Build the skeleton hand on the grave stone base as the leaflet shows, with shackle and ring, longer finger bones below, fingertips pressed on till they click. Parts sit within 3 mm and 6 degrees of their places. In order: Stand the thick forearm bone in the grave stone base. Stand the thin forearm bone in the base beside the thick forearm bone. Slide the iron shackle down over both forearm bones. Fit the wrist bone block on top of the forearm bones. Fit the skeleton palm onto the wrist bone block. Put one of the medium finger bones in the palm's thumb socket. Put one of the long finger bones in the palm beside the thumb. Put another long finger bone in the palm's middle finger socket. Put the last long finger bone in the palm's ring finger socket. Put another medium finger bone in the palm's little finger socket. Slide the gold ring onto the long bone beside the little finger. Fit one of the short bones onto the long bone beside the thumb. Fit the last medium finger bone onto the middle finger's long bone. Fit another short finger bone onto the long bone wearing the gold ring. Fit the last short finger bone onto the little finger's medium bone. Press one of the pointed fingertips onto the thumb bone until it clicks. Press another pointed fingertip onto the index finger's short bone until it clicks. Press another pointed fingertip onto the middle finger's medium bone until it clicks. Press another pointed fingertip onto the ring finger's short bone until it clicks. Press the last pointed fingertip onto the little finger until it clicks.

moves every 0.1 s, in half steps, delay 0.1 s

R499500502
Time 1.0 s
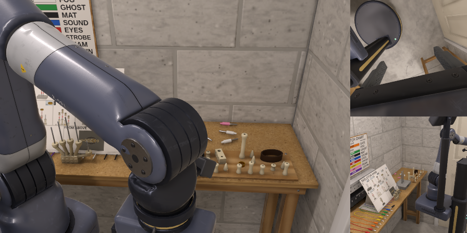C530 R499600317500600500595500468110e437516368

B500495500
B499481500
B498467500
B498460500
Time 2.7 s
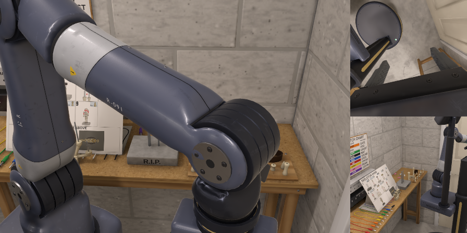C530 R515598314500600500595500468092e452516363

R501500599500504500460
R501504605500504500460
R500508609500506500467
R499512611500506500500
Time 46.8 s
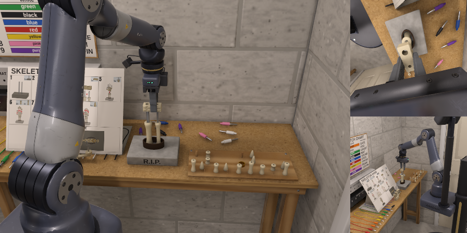C530 R485620477500600500508500600021e453522410

R501506498
hold
hold
hold
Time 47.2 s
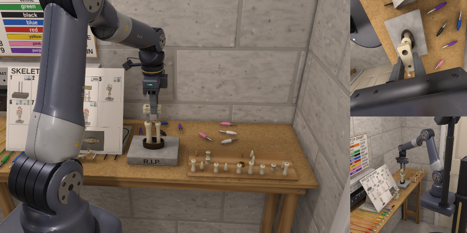C530 R485622477500600500508500600021e453522411

R501512498
R501528498
R501538498
R501538498
R501530498
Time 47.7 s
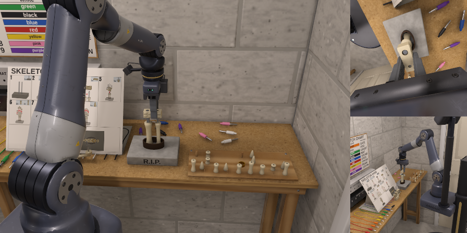C530 R485627477500600500508500600021e454523413

R501516498
R501506498
hold
hold
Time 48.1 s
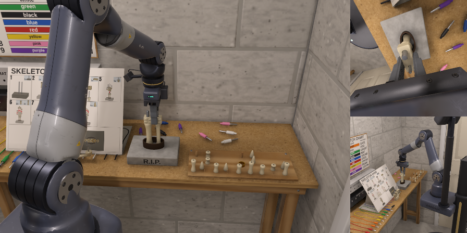C530 R485631477500600500508500600021e455525415

R501500498500500500511
hold
hold
hold
R500492500
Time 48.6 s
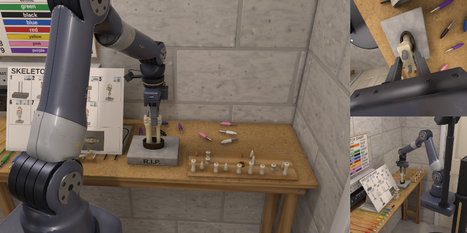C530 R485631477500600500508500600032e455525415

R500480500
R494458498500496500500
R485436495500488500500
R461426492500472500500
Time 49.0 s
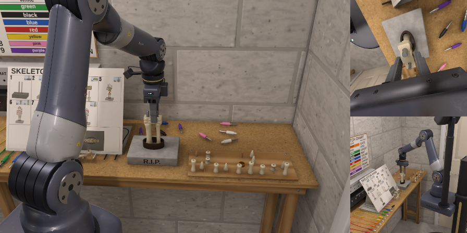C530 R484627477500600500507501600032e454523413

R428432488500452500500
R406446486500438500500
R400464484500432500500
R398478483500428500500
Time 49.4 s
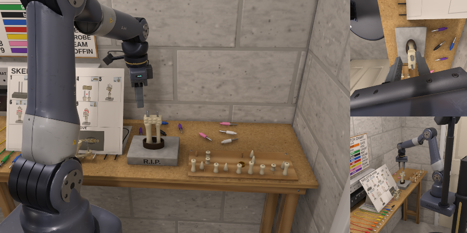C530 R471613475500600500475500597032e446518403

R400486484499428502500
R404492487499428502500
R402498486499428502500
R398504485499428502500
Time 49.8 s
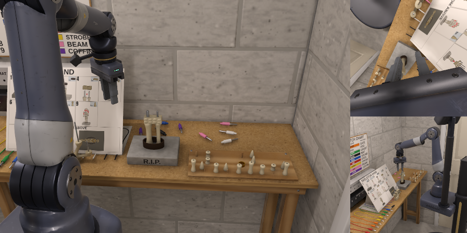C530 R449610472501600500429500570032e439516396

R392508483500430500500
R396514484500436500500
R406522486499448502500
R430526489499464502500
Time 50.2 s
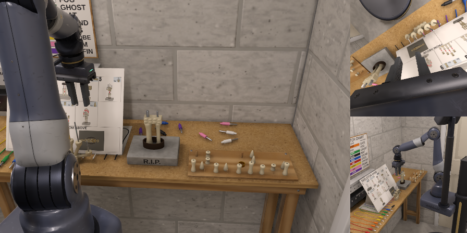C530 R426611469501600500403501526032e434515394

R456526493499480502500
R480518496
R496508499
hold
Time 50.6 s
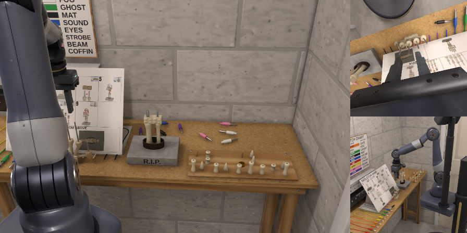C530 R415616468501600500400501508032e432516396

hold
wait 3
R502498501
hold
hold
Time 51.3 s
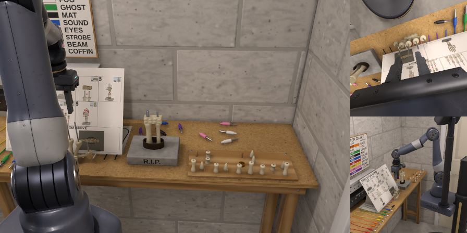C530 R415617468500600500400500509032e432516397

R503500499
hold
R503502499500498500484
R501514498
R501528496
R501540496
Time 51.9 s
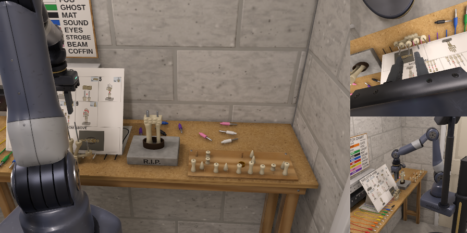C530 R416618468500600500400500508023e432516397

R503544497
R503536499
R501522498
R501510498
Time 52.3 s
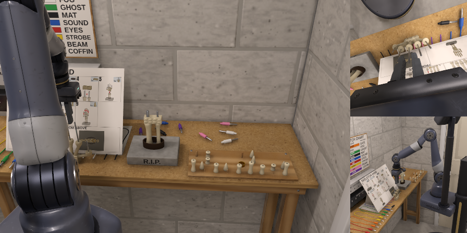C530 R416627468500600500400500508016e431518402

hold
R503500499499500502500
hold
hold
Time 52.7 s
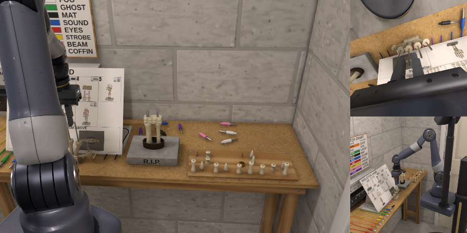C530 R416628467500600500400500508016e431518403

R501498498500500500484
hold
hold
hold
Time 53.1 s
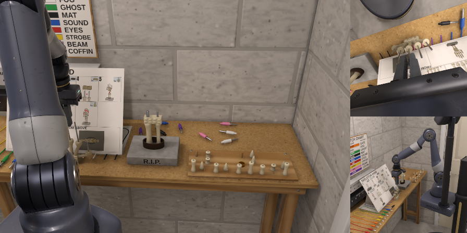C530 R416628467500600500400500508004e431518403

R500496500
R502486501
R503470499500504500500
R506448500502522501500
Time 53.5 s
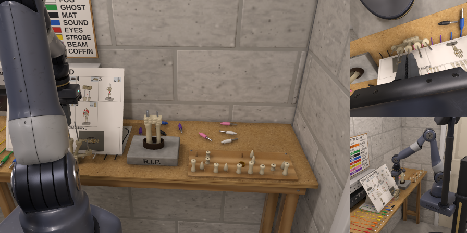C530 R416627468500600499400500508003e431518402

R512432502500542500500
R524426503500558500500
R532428506500566500500
R536436507500570500500
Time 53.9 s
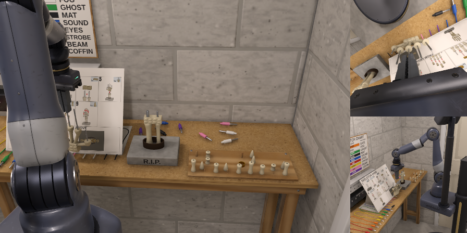C530 R418614468499600500406500535003e433516395

R539442508500572500500
R541450509500572500500
R541456509500572500500
R543460509500572500500
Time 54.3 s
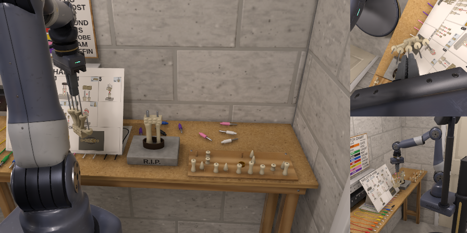C530 R426601470499600500438499578003e435515391

R546462508501572498500
R548464508501572498500
R548466508500572500500
R547468510500572500500
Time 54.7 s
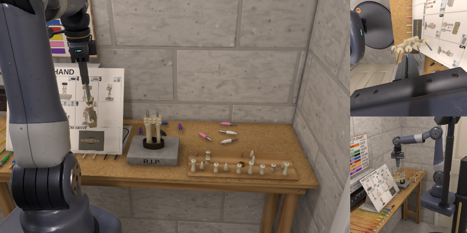C530 R436593472500600500487500599003e437515390

R549472511500572500500
R551474510500572500500
R553474510500572500500
R553474510500572500500
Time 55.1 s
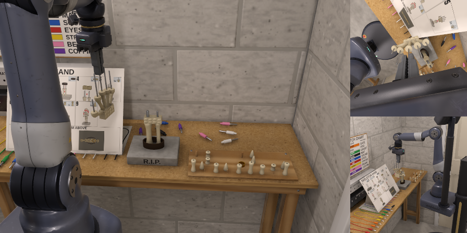C530 R446587474499600500540500592003e438515391

R555476511500572500500
R559476512500572500500
R563478513501572498500
R567480513501572498500
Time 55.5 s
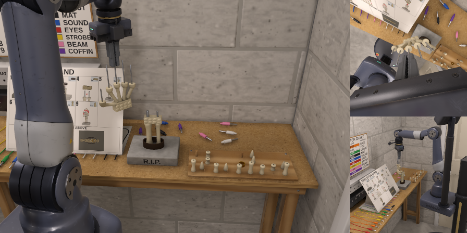C530 R458581477499600500582501558003e441516395

R571484514500572500500
R571490514500564500500
R567496513500552500500
R550504509500534500500
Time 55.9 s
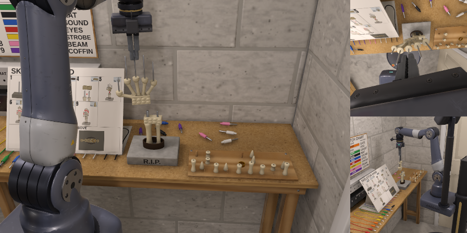C530 R473578480499600500600501509003e445517400

R532512506501516498500
R514510502501506498500
hold
hold
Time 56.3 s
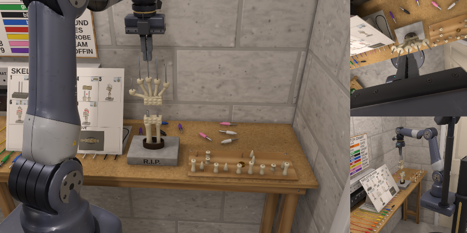C530 R481580482500600500600500492003e448519404

hold
hold
hold
R499498497
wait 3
R498504485
R497510476
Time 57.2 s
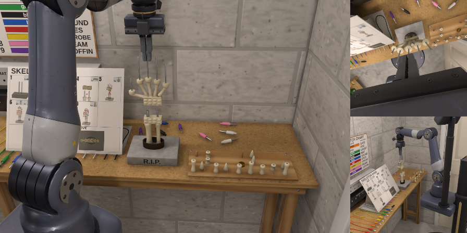C530 R481580481500600500600500492003e448519404

R498512479
R500514487
R500514494
R501510496
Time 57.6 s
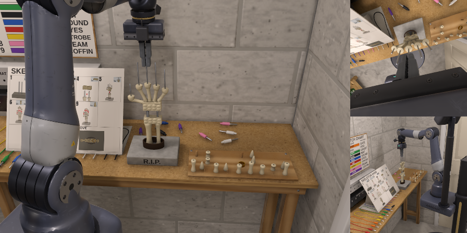C530 R480583478500600500600500492003e447518401

R501508498
R501508498
R501506498
hold
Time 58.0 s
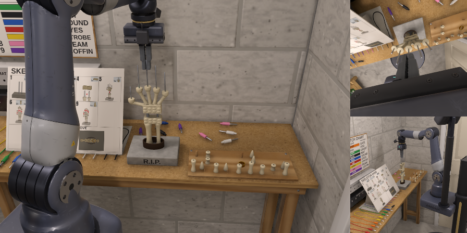C530 R480586478500600500600500492003e447518401

hold
R501508498
R501520498
R501522498
R501516498
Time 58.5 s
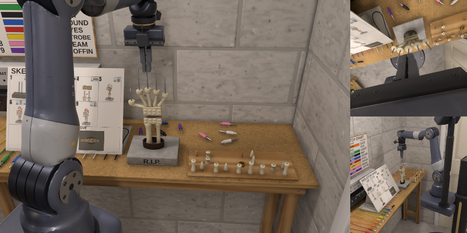C530 R480588478500600500600500492003e447518401

hold
hold
hold
R501504498500500500513
hold
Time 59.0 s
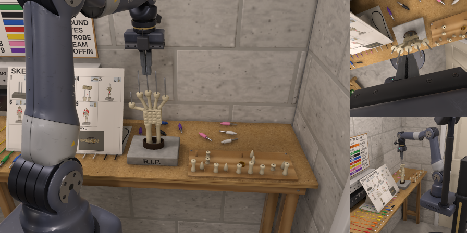C530 R480590478500600500600500492003e448518401

R500502500
hold
R501490498
R501478498
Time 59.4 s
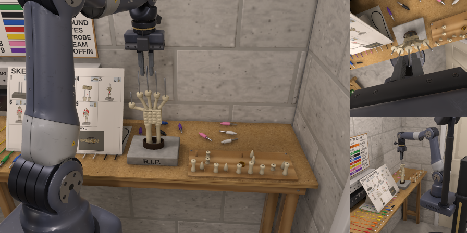C530 R480590478500600500600500492016e448518401

R501460498
R503440497
R520438489500496500500
R546454481497490501500
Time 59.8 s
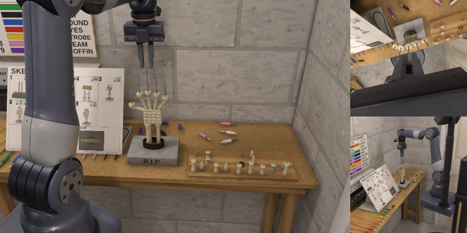C530 R480584478500600500600500492016e447518400

R570482471497486501500
R588508465496482501500
R595530458496476499500
R594544460496474499500
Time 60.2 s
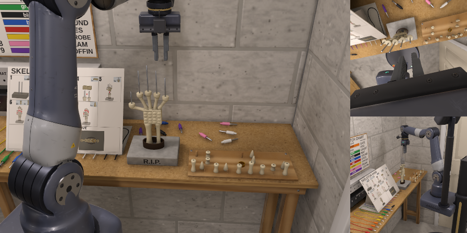C530 R491577473499600499600501500016e452518401

R590552461494472498500
R587558464494470498500
R582562465495470496500
R580568464495470496500
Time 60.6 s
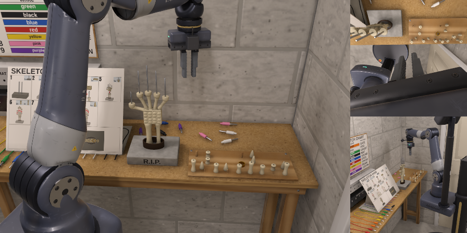C530 R511586465500600496598501520016e460521403

R578572465495468496500
R575576469495468496500
R570580471495468496500
R565584472495468496500
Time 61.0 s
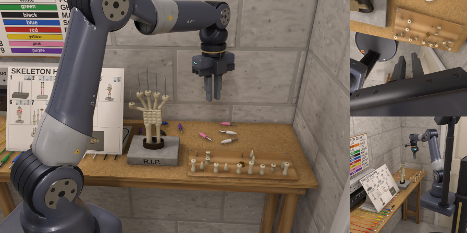C530 R531604457504600492589501545016e469525406

R560588475495470494500
R553590477495472494500
R546596479497474495500
R541600483497474495500
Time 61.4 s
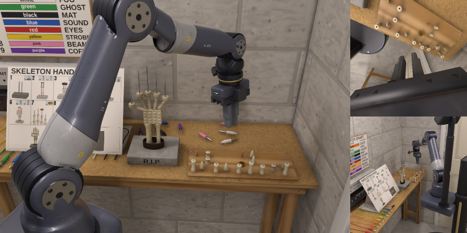C530 R544623451508599489577501564016e479531409

R531596489497478497500
R519590491499482497500
R510574495499488497500
R505552497501494498500
